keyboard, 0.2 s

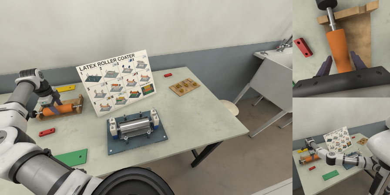R -517 531 440, 0 100 0, -26 0 97, 59. Base. Head -15 45. Camera 580, 0 71 71, 100 0 0

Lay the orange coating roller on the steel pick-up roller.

> f6
